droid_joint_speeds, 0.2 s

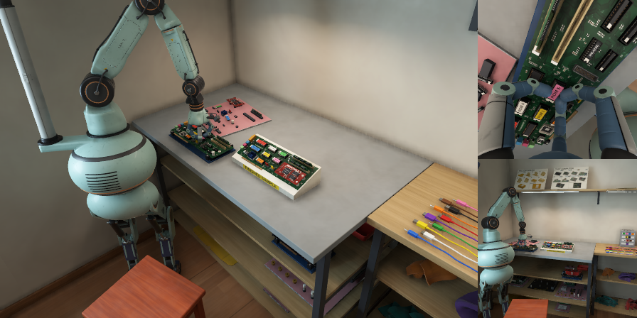R joints 78 34 133 32 14 126, 44 -351 28, 0 0 -100, -56 83 0, 12, tips 0 -18 129, 6 10 129, -7 10 129. Torso joints 281. Base. Camera -1304 -469 805, 83 -2 -55, -7 -100 -6

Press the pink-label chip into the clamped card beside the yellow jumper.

[0.00, 0.03, 0.00, 0.06, -0.02, -0.06, 1.00, 0.000, 0.000, 0.000, -0.012, 0.003, -0.009, 0.009, 0.011, 0.003, -0.001, 0.000, 0.000, 0.00]
